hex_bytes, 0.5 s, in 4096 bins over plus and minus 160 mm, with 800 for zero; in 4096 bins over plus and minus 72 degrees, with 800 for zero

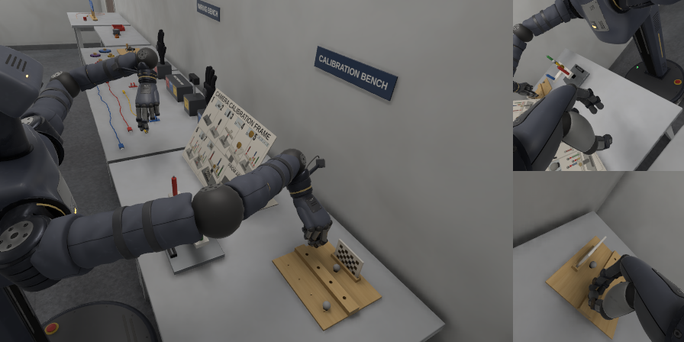R 201 620 615, 0 100 0, 64 0 -77, 9, tips 14 31 124, 24 54 126, 6 55 125, -10 40 57, -21 41 52. L -353 512 1024, 0 100 0, -15 0 99, 46, tips 15 -16 125, 24 -77 125, 6 -77 125, -10 -41 66, -21 -39 60. Base. Camera 683, 4 55 83, 100 -8 0

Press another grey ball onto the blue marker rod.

4D73D354E802808735FFF80B8477E67FA7E67F17F87DD7FC80681E7EF7F58137EE800800800800800800851800800800800800800800800800800800800800800800800800800
